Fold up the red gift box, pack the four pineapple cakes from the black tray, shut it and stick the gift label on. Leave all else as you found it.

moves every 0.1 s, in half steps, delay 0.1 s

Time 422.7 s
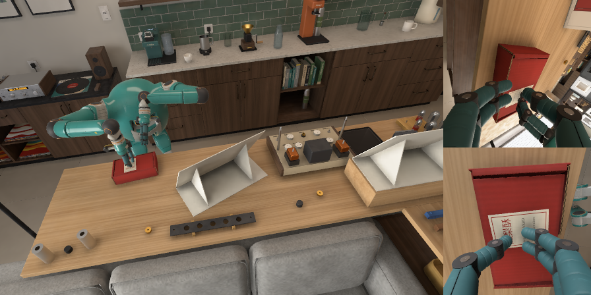C543 R369727471504600500473501596013t500484645i512514646m488514647e293677482 L384715497495572431540438432015t500516646i512485647m488485647e459685552

R500514500
hold
R500498500
R499490503t500499501
R495488523
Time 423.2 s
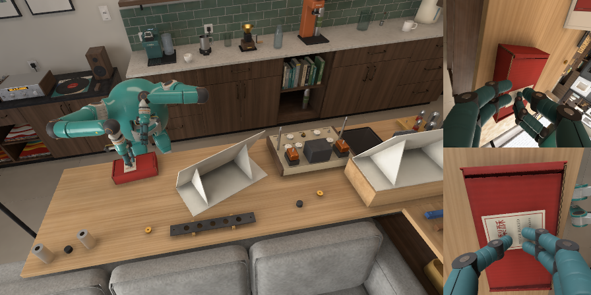C543 R369727472503600501473500596013t500484645i512514646m488514647e293677482 L384715497495573431540439432015t500516646i512485647m488485647e459685552

R490496544e484486508
R492508537e485492505
R496516514
R498514501
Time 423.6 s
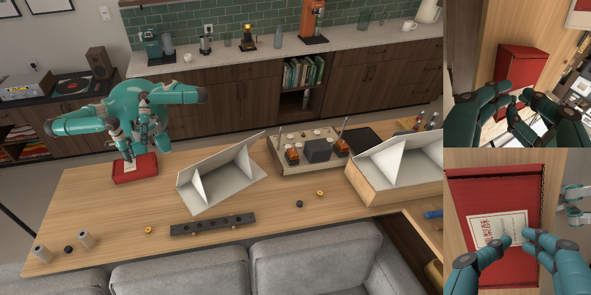C543 R367727478504600500473500596013t500484646i512514646m488515647e290676483 L384715497495572431540438432015t500516646i512485647m488485647e459685552

hold
R500498500
R497490499
R478488493
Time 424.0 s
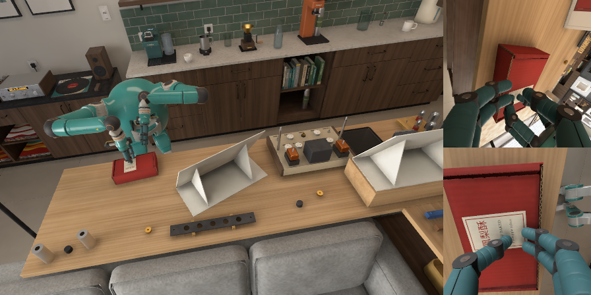C543 R367727478503600501473500596013t500484646i512514646m488515647e290676483 L384715497495573431540439432015t500516646i512485647m488485647e459685552

R457496488
R463508492
R486516496
R500514500
